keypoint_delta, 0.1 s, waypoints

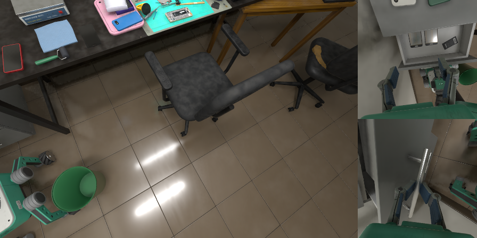R -1161 871 -23, -32 77 56, 38 64 -67, 8. L -1318 645 62, 0 100 0, 83 0 55, 87. Base. Camera 895, 9 94 31, 100 -10 0

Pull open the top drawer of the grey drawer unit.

R500501500503503495498494505 L502501500493499497507499505 B500500500
